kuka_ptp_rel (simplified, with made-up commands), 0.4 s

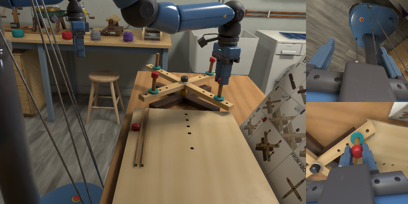R joints -3 27 67 0 -94 8, 595 -185 139, 0 0 -100, -9 -100 0, 25. L joints -7 -46 141 0 -96 7, 165 205 176, 0 0 -100, 0 -100 0, 94. Torso joints 840. Base. Camera 33 -872 438, 36 83 -42, 92 -39 3

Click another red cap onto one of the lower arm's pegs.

R: PTP_REL {A1 0.02, A2 0.95, A3 -5.17, A4 -0.13, A5 4.08, A6 -0.03}
R: GRIP(0.0)
L: PTP_REL {A1 0.09, A2 0.69, A3 -0.20, A4 0.01, A5 -0.67, A6 -0.09}
